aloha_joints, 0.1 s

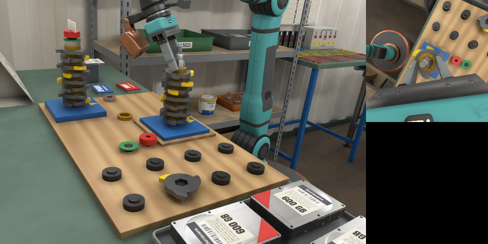R joints -22 -1 93 24 101 63, 526 285 1058, -35 28 -89, 62 78 0, 45. Camera 833 1107 1255, -35 -86 -38, -93 35 8
[-0.389, -0.017, 1.625, 0.410, 1.758, 1.091, 0.41]

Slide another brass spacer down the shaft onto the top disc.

[-0.388, -0.015, 1.609, 0.411, 1.773, 1.096, 0.49]
